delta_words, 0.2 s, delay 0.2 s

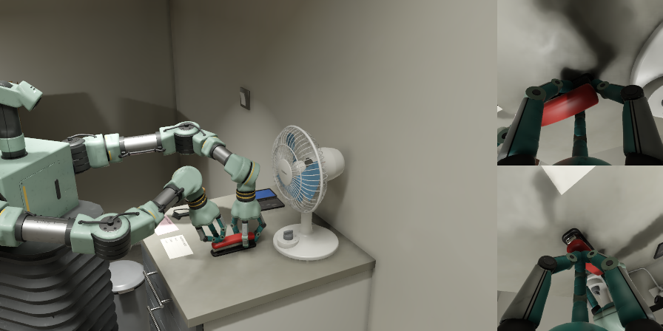R -107 795 1336, 32 92 21, 59 -37 72, 0, tips 0 -5 145, 4 4 146, -6 3 147. L -16 827 1377, 0 100 0, 91 -1 41, 29, tips 0 27 146, 19 -10 146, -17 -10 145. Camera 1750, 0 38 92, 100 1 0

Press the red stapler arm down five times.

R right 2 up 14 tipaway 0 open 44t500526482i466479467m535480466 L right 1 near 1 tipaway 0 close 15t500473485i469520476m532517477
